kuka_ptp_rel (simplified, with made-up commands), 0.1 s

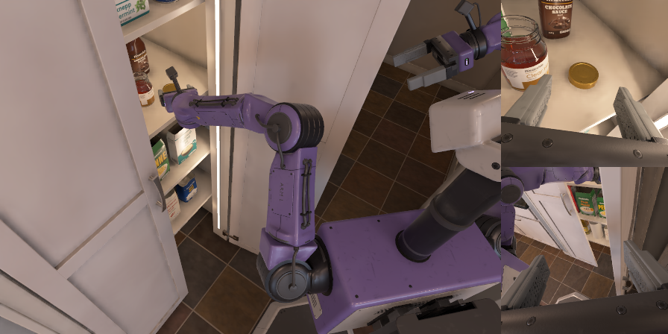R joints 132 57 95 98 125 85 -45, 409 -103 1383, 11 85 -51, 98 -18 -9, 94. L joints 144 -10 -34 97 135 -32 79, 681 439 1144, 89 18 -41, 19 -98 0, 79. Torso joints 746. Camera -142 406 1800, 60 -17 -78, -19 -98 8

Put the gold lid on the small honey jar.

R: PTP_REL {A1 -0.05, A2 0.03, A3 -0.02, A4 -0.06, A5 0.00, A6 0.05, A7 -0.11}
L: PTP_REL {A1 -1.56, A2 -1.70, A3 -0.11, A4 -0.97, A5 2.07, A6 3.01, A7 -0.10}
L: GRIP(75.0)
